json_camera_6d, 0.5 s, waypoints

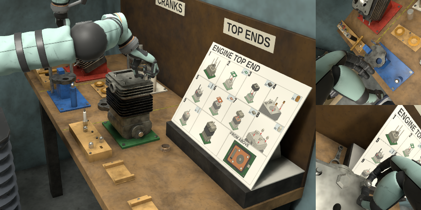R -39 -83 1267, -3 90 44, 100 1 4, 3, tips 15 27 90, 15 50 91, 6 37 55. L -337 -235 1446, 17 98 6, 43 -2 -90, 32, tips 13 -16 105, 20 -61 105, 5 -62 105. Base. Camera 1477, 2 -90 -44
{"right": {"position": [-0.039, -0.083, 1.267], "rotation": [-0.035, -0.441, 0.897, 0.999, 0.010, 0.044], "gripper": 0.003, "thumb": [0.015, 0.027, 0.090], "index": [0.015, 0.050, 0.091], "middle": [0.006, 0.037, 0.055]}, "left": {"position": [-0.337, -0.235, 1.446], "rotation": [0.889, -0.177, 0.423, 0.427, -0.017, -0.904], "gripper": 0.032, "thumb": [0.013, -0.016, 0.105], "index": [0.020, -0.061, 0.105], "middle": [0.005, -0.062, 0.105]}, "base": [0.000, 0.000, 0.000]}

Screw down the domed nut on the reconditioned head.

{"right": {"position": [-0.041, -0.084, 1.268], "rotation": [0.633, -0.325, 0.703, 0.774, 0.284, -0.566], "gripper": 0.000, "thumb": [0.016, 0.035, 0.087], "index": [0.016, 0.042, 0.087], "middle": [0.006, 0.037, 0.054]}, "left": {"position": [-0.337, -0.236, 1.447], "rotation": [0.889, -0.178, 0.423, 0.427, -0.018, -0.904], "gripper": 0.033, "thumb": [0.012, -0.016, 0.105], "index": [0.020, -0.061, 0.106], "middle": [0.005, -0.062, 0.105]}, "base": [0.000, 0.000, 0.000]}
